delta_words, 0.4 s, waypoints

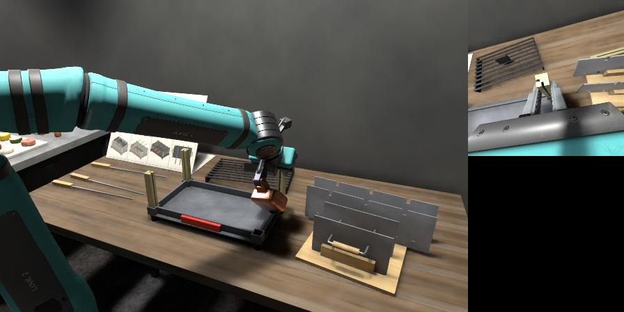R 121 405 835, 30 71 64, 91 0 -42, 19. Base. Camera 546, -1 39 92, 100 2 0

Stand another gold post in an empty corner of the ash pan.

R down 9 near 1 close 19
